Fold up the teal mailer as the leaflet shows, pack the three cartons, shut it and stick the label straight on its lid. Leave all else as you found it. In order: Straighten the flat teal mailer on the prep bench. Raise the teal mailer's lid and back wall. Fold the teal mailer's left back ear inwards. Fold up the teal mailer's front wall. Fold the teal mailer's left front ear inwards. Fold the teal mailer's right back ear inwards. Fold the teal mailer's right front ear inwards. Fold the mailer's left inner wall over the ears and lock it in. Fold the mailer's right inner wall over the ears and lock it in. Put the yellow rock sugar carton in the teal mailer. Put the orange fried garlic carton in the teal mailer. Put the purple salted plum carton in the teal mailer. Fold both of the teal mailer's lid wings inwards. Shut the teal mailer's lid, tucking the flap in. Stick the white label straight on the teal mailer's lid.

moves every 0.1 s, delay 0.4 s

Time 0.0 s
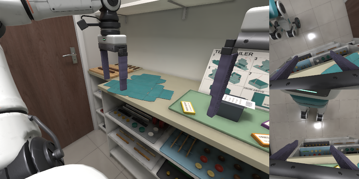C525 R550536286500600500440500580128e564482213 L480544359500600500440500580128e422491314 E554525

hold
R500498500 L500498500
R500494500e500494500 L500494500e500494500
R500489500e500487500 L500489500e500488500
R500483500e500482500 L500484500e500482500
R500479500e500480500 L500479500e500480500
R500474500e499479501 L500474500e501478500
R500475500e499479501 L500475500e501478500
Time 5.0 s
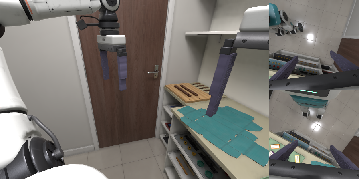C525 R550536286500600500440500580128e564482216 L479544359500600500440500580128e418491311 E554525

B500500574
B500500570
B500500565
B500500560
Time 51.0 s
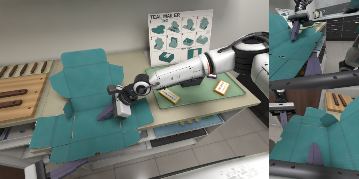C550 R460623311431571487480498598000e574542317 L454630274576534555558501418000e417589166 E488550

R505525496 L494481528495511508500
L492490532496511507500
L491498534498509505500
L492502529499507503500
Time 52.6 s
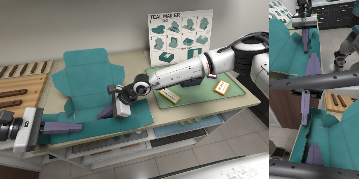C550 R460623312431571488481498598000e574542316 L448612297578558525531500405000e387587207 E488550

L498501493501497500500
L496502483500495500500
L488506472499494502500e501490459
L479510465498493506500e503485452
L467517464496495510500
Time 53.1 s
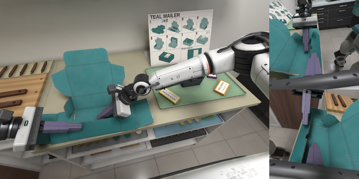C550 R460623312431571488481498598000e574542316 L448612296578557526531500405000e387587204 E488550

L459521468494499514500
R506525494498499494500 L460519477493504517500
L466514485493508517500
L478508493495507511500
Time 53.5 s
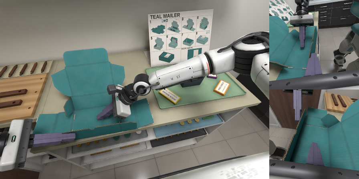C550 R460623312431571488481497598000e574542316 L442614283571562532540501408000e387580186 E488550

hold
L499502500499500501500
hold
hold
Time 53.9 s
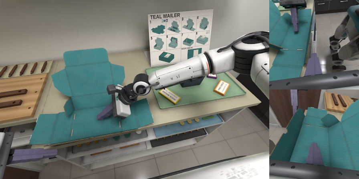C550 R460623312431571488480498598000e574541316 L426621274557580521534501406000e381571186 E488550

hold
hold
L499502502
L499503502
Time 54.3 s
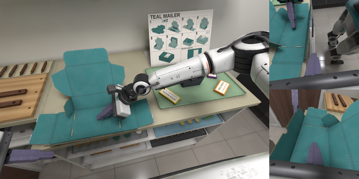C550 R460623312431571488480498598000e574541316 L425621274555581520533501406000e381571186 E488550

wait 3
L499501507
L497501515499501500500
L496499524500502500500
L497498531500503499500
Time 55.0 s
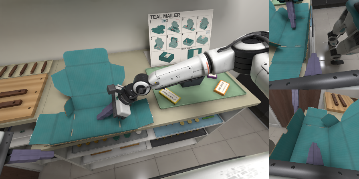C550 R460623312431571488480498598000e574541316 L425621274555581520533501406000e381571186 E488550

L502496535501506496500
L509495536502510493500
L520495532502512493500
L528495524502513493500
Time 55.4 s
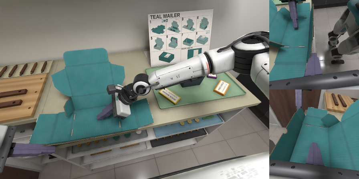C550 R460623312431571488480498598000e574541317 L425621281556581519531501405000e377571197 E488550

L532498512501512494500
L533502500501510495500
L529505492501508497500
L522506489500506499500
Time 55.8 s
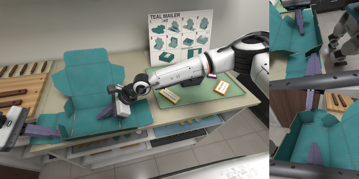C550 R460623312431571488480498598000e574541316 L431619294565575510515500401000e380579216 E488550

L511504498500501500500
L502501511500496501500
L496499530499491504500
R506523494 L494499543499487506500
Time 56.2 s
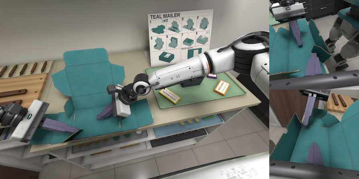C550 R460623312431571488480498598000e574541316 L444619293570571501500501400000e384584220 E488550

R506516495 L500500539500487509500
R506506497 L509501527500490513500
R512495500 L518502515500494516500
R521485505499501498500 L525503506501497518500
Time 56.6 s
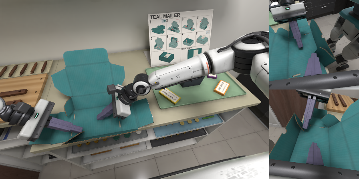C550 R460623312431571488480497598000e574541317 L445619301567574506508500400000e385584227 E488550

R535483511 L527504501501498519500
R550491515 L524505500501498518500
R554498524500498499500 L516509501501498512500
R551500532500497498500e535508483 L509513501500499505500
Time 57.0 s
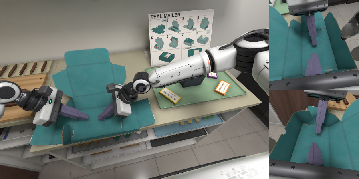C550 R464621311434574487480500598000e578538315 L451620311549586513521503402000e390585238 E488550

R547501536500496498500e525506486 L503515500
R543503538500496497500e515504491 L501514500
R529506545501495496500e494505503 L501515499
R510507549502493495500 L500516499
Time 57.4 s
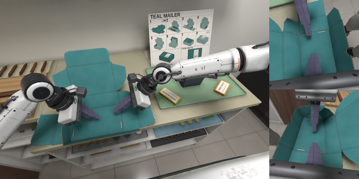C550 R485617321435575487480500598000e597540308 L459622311529595515522509403000e396586246 E488550

R489508538501493495500
R476508523501496496500
R473507508501498497500
R477505499
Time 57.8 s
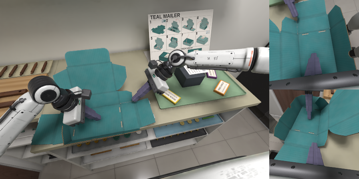C550 R500618339439578483473500596000e595543309 L460624312528595516522510403000e396587247 E488550

R486503498
hold
hold
hold
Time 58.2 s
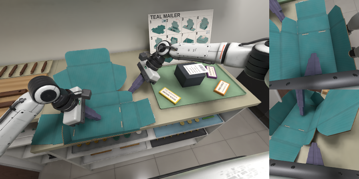C550 R491621347444581480467501594000e582544314 L460624312529594516522510403000e396587247 E488550

hold
hold
R499503502
R499503503500500500500
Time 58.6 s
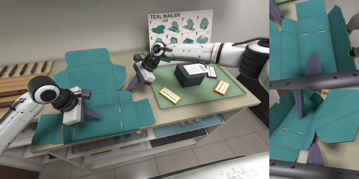C550 R489621346445581480467500594000e582544314 L460624312529594516522510403000e396587247 E488550

hold
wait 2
R502501495
R505502489
R507500481500501500500
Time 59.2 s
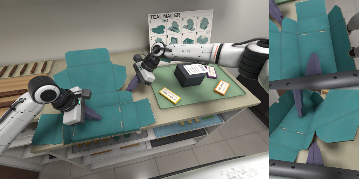C550 R489621347444581481467500594000e582545314 L460624312529594516522510403000e396587247 E488550

R505498473500503501500
R498495468499507504500e525490491
R489492469498511506500
R478492474497512507500
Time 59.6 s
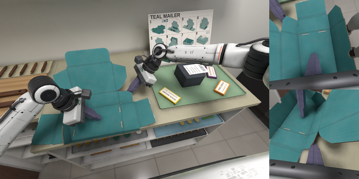C550 R491621342444581481468500595000e587543313 L460624312529594516522510403000e396587247 E488550

R470494481497512508500
R465499492498512507500
R465504502499510505500
R470507509499508502500
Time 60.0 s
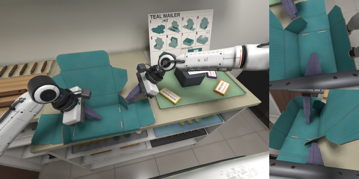C550 R487618328436576489482499598000e595539310 L460624312529594516522510403000e396586247 E488550

R479508511499506500500
R490505501500501499500
R499502487500495498500
R505500470500490496500
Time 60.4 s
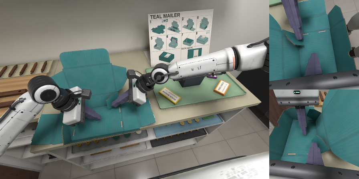C550 R473618327429571498498500600000e586538314 L460624312529594516522510403000e396586247 E488550

R510499458500487495500e502486500 Le502504495
R523499460501489495500e512484496
R536498470500493497500e529490489
R549499481
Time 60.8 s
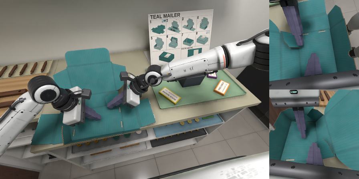C550 R471619321432573495492500600000e583536315 L460624312529594516522510403000e396586247 E488550

R558500488499500499500
R559500491499503499500
R555502488499504499500e554510457
R542506474500505496500e543515459 Le501504496
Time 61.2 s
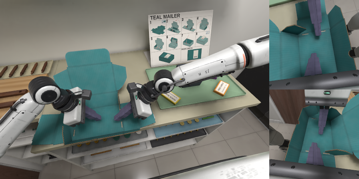C550 R487618307436576488481499598000e595531310 L460624312529594516522510403000e396587247 E488550

R524508462500507494500e526512472
R498507468500506495500
R479507481500504497500
R474506499499502498500
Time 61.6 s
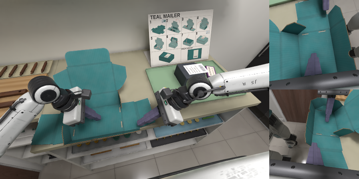C550 R509619299438578492487500599000e618535293 L460624312529594516522510403000e396587247 E488550

R479504515499500498500
R484500527499497500500
R485497533500495503500e484488513
R480495532499491506500
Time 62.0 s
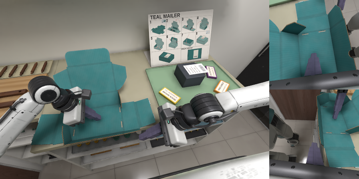C550 R505621290441581496494500600000e614540297 L460624312529594516522510403000e396587247 E488550

R472494527499488507500
R466494517499488508500
R464497504498488508500
R467501490499489506500
